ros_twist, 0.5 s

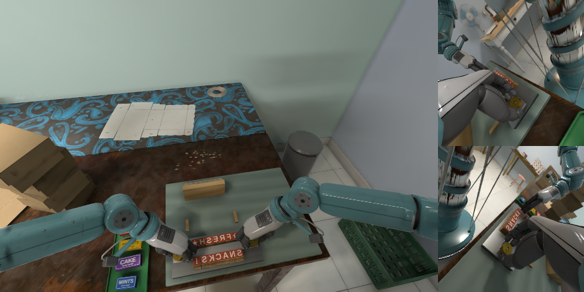R 326 -155 802, 0 -1 -100, -2 100 -1, 30, tips 15 24 124, 24 69 126, 6 69 125. L 327 67 802, 0 2 -100, 29 96 2, 29, tips 15 -25 125, 24 -69 125, 6 -69 125. Base. Camera 129 -14 1421, 69 -12 -72, -18 -98 0

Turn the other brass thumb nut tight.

right_twist: {linear: {x: 0.000, y: 0.001, z: 0.001}, angular: {x: 0.01, y: 0.00, z: 1.74}}
right_gripper: {position: 0.030}
right_thumb: {thumb_x: 0.000, thumb_y: 0.000, thumb_z: 0.000}
right_index: {index_x: 0.000, index_y: 0.000, index_z: 0.000}
right_middle: {middle_x: 0.000, middle_y: 0.000, middle_z: 0.000}
left_twist: {linear: {x: -0.002, y: -0.002, z: -0.001}, angular: {x: -0.01, y: 0.00, z: 1.74}}
left_gripper: {position: 0.030}
left_thumb: {thumb_x: 0.000, thumb_y: 0.000, thumb_z: 0.000}
left_index: {index_x: 0.000, index_y: 0.000, index_z: 0.000}
left_middle: {middle_x: 0.000, middle_y: 0.000, middle_z: 0.000}
cmd_vel: {linear: {x: 0.000, y: 0.000}, angular: {z: 0.000}}
